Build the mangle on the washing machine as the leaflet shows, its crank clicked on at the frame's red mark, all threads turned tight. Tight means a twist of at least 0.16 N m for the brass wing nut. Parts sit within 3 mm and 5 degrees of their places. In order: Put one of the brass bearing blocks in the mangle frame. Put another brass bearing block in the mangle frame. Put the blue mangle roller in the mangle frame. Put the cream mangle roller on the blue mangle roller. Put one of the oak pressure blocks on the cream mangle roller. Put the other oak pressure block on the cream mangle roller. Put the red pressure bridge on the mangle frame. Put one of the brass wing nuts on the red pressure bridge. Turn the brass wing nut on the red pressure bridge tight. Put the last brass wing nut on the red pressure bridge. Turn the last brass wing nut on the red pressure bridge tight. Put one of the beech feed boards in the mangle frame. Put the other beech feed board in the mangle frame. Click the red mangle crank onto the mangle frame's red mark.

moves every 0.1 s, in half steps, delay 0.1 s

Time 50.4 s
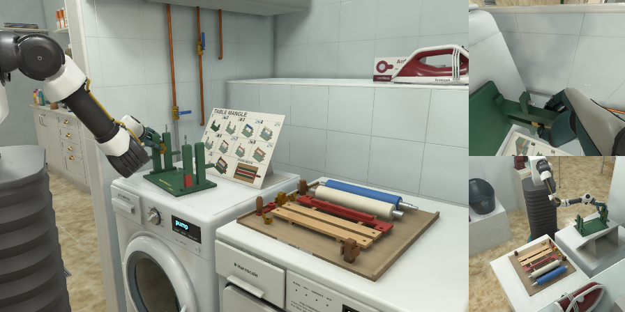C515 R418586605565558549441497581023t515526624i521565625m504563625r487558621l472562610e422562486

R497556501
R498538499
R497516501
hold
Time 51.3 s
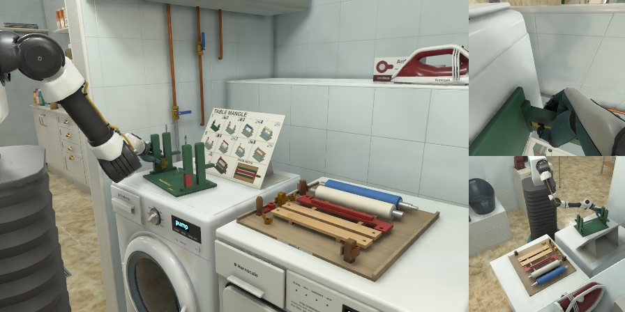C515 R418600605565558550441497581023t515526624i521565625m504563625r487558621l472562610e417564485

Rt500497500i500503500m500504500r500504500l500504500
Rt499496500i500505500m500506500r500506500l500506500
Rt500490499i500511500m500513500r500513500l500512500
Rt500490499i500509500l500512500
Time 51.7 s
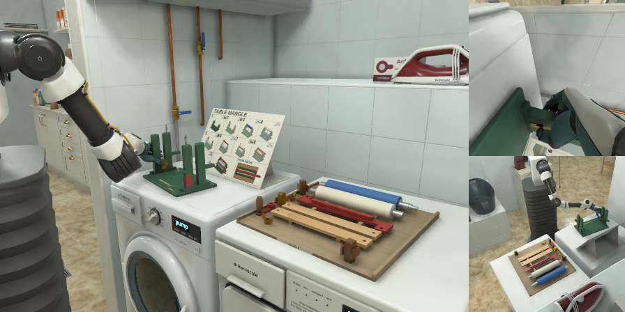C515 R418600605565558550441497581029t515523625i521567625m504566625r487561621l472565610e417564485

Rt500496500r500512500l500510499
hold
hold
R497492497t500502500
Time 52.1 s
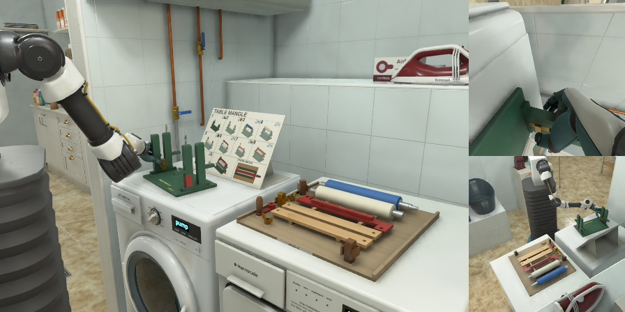C515 R418600605565558550441497581048t515515624i521577625m504577625r487576621l472579609e417564485

R481468484t500501500
R462442470
R454426465
R457420466
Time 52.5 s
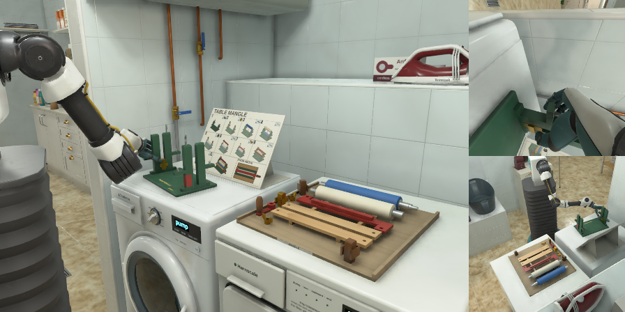C515 R414594602565558550441496581046t515516624i521577625m504578625r487577621l472580609e418565483

R467408474
R477402482
R483392489
R485390490
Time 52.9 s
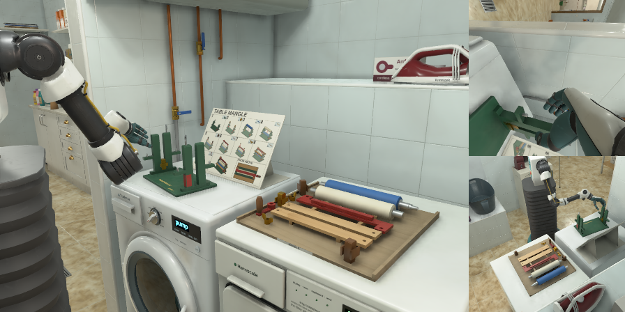C515 R407578597565558550441496581046t515516624i521577625m504578625r487577621l472580609e419565483

R487388490
R487396489
R490434492
R495476496
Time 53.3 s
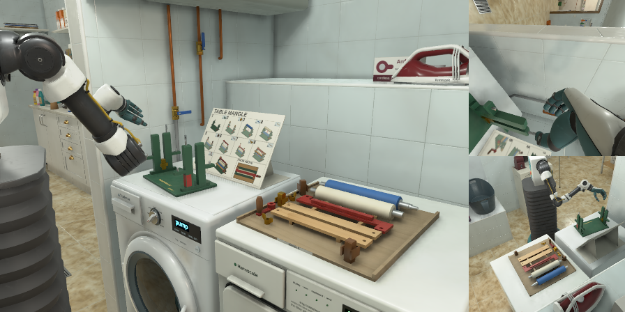C515 R404552595565558550441496581046t515516624i521577625m504578625r487577621l472580609e419561490

hold
hold
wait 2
R498498499
hold
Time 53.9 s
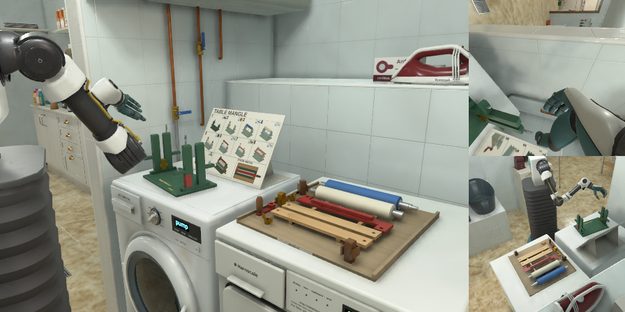C515 R404550595565558550441497581046t515516624i521577625m504578625r487577621l472580609e419560492

hold
hold
B498499498
B491497492
B481494483
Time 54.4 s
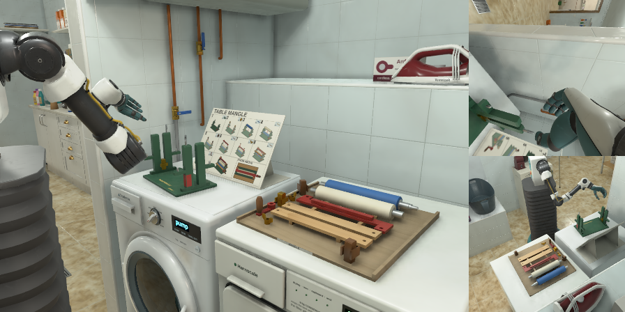C515 R405550594565558549441497581046t515516624i521577625m504578625r487577621l472580609e419560491

B471492475
B463489467
B456487461
B451486457
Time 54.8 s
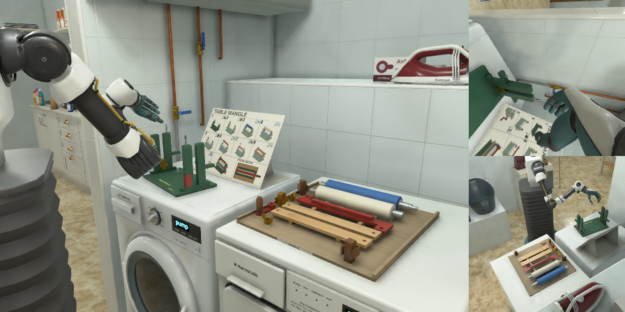C515 R424550582568558545447497585046t515516624i521577625m504578625r487577621l472580609e433560477

B448486454
B447486453
B448486454
B451487456
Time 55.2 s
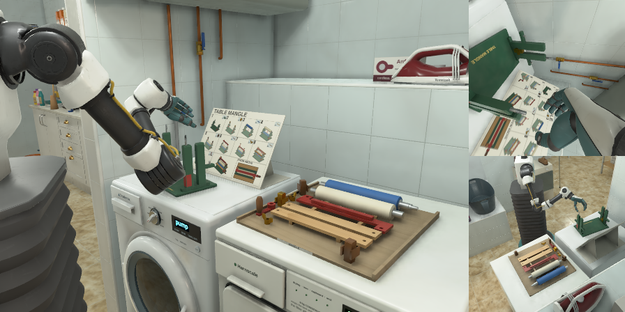C515 R464550548574558534461497592046t515516624i521577625m504578625r487577621l472580609e453560449

B456488460
B463489467
B471491474
B480494482
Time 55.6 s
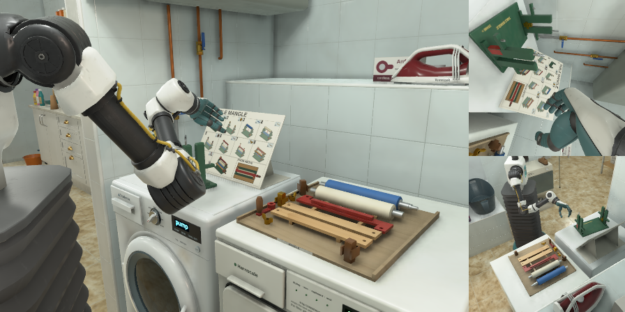C515 R489549519577558526471496596046t515516624i521577625m504578625r487577621l472580609e467560421

B490497491
hold
hold
hold
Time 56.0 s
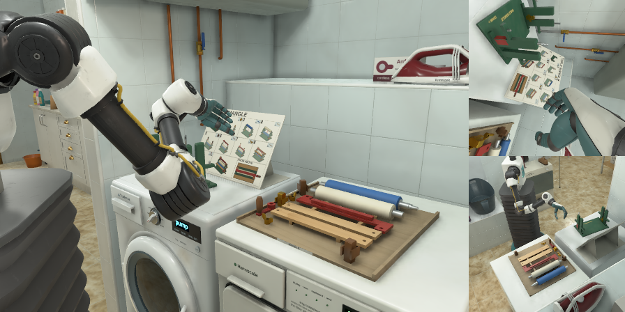C515 R494550514578558523474496596046t515516624i521577625m504578625r487577621l472580609e470560413

hold
hold
hold
hold
